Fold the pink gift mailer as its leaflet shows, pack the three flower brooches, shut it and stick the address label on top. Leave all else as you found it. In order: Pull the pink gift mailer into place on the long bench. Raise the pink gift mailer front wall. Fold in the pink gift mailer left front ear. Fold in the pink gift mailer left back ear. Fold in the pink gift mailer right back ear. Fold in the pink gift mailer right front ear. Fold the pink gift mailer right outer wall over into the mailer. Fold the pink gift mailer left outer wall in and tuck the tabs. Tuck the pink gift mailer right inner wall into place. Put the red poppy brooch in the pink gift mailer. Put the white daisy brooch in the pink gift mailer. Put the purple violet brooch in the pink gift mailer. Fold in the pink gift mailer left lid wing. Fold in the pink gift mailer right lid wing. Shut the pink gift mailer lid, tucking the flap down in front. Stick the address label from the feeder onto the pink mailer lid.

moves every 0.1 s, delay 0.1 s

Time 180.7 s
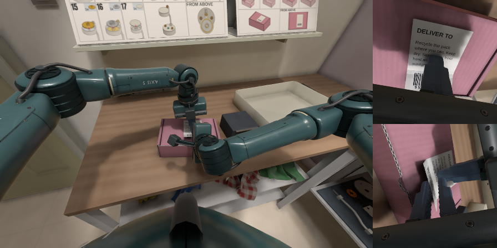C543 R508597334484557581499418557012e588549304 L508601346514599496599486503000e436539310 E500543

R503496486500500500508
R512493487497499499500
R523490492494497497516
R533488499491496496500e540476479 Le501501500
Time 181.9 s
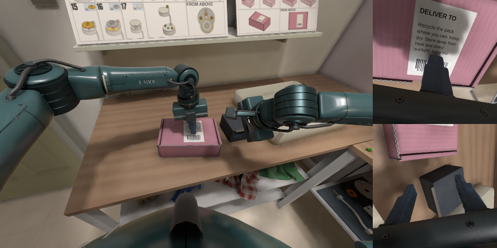C543 R542584332483580557479440577059e622533276 L508600340514599496599486503000e434538310 E500543

Re501500498 L500492498
L500492489
L500497482
L500506486
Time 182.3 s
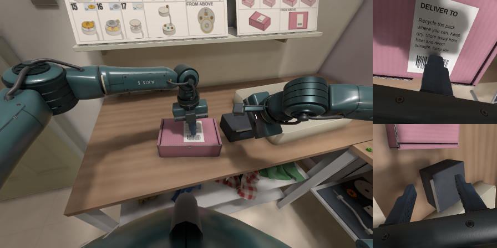C543 R545583332484582555477443579059e624533273 L508599338514599495599486503000e433537310 E500543

L501512494
L500510499
hold
hold
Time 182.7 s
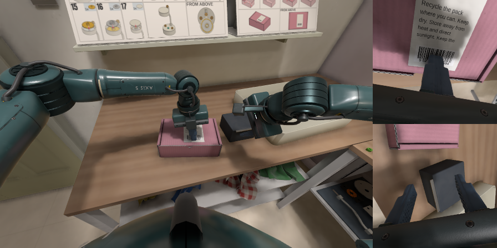C543 R545583332484582555477442579059e624533274 L508602334514599496599486503000e431538310 E500543

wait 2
R500500500500500500531 L500490500
L497478500500501500513
R500500500 L485472501501505499500
L470474501502508499530
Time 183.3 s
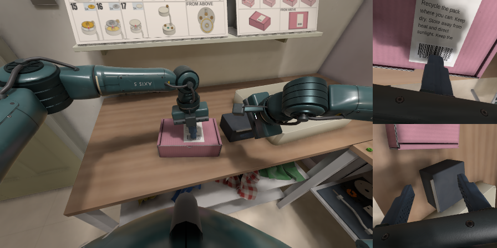C543 R545583332484582555477443579071e624533273 L508597334514599496599486503001e431535309 E500543

L458479503503511499500
L453485503503513499530
L451487503503513499500
L451487502503513499529
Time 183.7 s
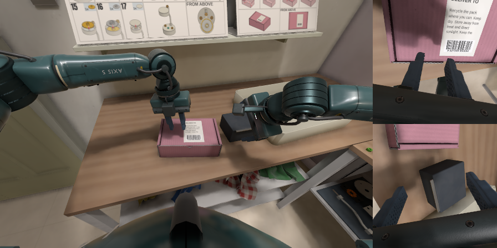C543 R545583332484582555477442578090e624533273 L491588335515599497598485486037e415532304 E500543

L451487502503513500500
L452487503503513500527
L453487503503513499500
L456488503503512499517
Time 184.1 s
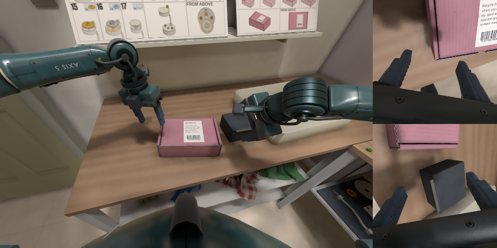C543 R545583332484582555477442579090e624533273 L470582336516599499593485467073e399532295 E500543

L464491502502510500500
L475494501501507500500
L488497501501503500500
L496499501
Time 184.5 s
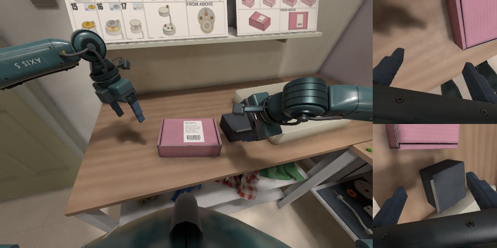C543 R545583332484582555477442579090e624533273 L454578337518598500587485453090e389533287 E500543

L500500500
hold
hold
hold
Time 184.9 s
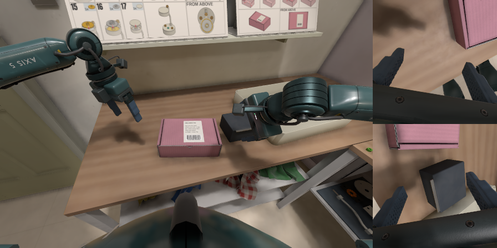C543 R545583332484582555477442579090e624533273 L453578337517598501586485452090e389533286 E500543

hold
hold
hold
hold
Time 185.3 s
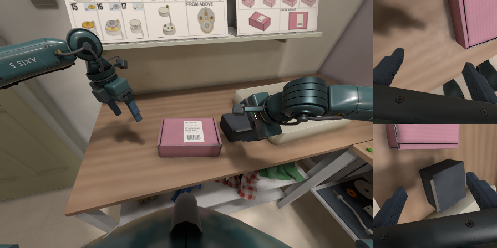C543 R545583332484582555477442579090e624533273 L453578337517598501586485452090e389533287 E500543

done
